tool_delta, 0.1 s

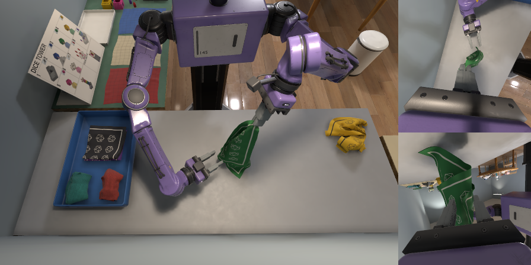R 59 826 262, 80 24 55, -56 0 83, 41. L 163 534 282, -25 93 -27, -16 24 96, 2. Base. Camera 1757, -1 91 42, 100 1 0

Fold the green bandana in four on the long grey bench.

R496504518499500500500 L500500500500500500500 B500500500
